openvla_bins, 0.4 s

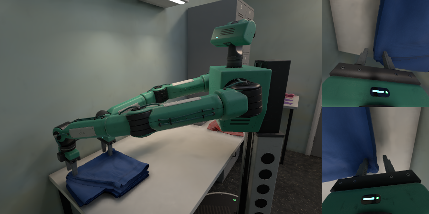R -304 254 966, -2 94 33, -79 -22 58, 45. L -425 303 816, -3 94 34, 79 23 -57, 45. Base. Camera 572, -4 -96 -29

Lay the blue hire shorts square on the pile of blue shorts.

130 117 125 128 128 128 75 134 116 121 126 129 126 93 128 128 128
